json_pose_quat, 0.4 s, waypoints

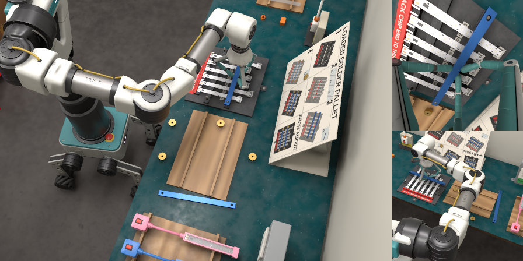R 647 55 6, 0 2 -100, 99 -17 0, 18, tips 0 -19 167, 11 8 166, -11 8 166. Base. Camera 674 -793 1253, -10 45 -89, 99 15 -4
{"arm": {"position": [0.647, 0.055, 0.006], "rotation": [0.006, -0.764, -0.645, -0.005], "gripper": 0.018, "thumb": [0.000, -0.019, 0.167], "index": [0.011, 0.008, 0.166], "middle": [-0.011, 0.008, 0.166]}, "base": [0.000, 0.000, 0.000]}

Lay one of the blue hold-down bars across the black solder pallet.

{"arm": {"position": [0.647, 0.054, -0.002], "gripper": 0.003, "thumb": [0.000, -0.010, 0.163], "index": [0.011, 0.001, 0.164], "middle": [-0.011, 0.001, 0.164]}}
